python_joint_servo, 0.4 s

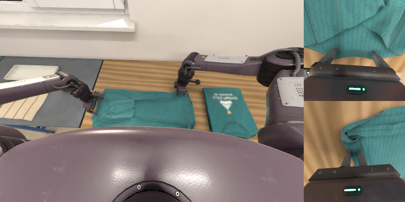R joints 86 31 -116 83 -61 0 55, 503 -172 24, 0 0 -100, -100 2 0, 21. L joints 87 74 -122 104 -55 -9 26, 376 384 14, 1 0 -100, -100 2 -1, 109. Torso joints 754. Base. Camera 116 3 663, 44 2 -90, 4 -100 0
right.servo_j([1.497, 0.534, -2.030, 1.453, -1.067, -0.008, 0.953])
right.gripper.move(0.021)
left.servo_j([1.524, 1.288, -2.137, 1.815, -0.967, -0.154, 0.458])
left.gripper.move(0.109)
torso.move(0.754)
base.move(0.000, 0.000, 0.000)

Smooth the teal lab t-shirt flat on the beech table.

right.servo_j([1.494, 0.552, -2.034, 1.448, -1.058, -0.004, 0.930])
right.gripper.move(0.022)
left.servo_j([1.517, 1.281, -2.140, 1.808, -0.961, -0.153, 0.461])
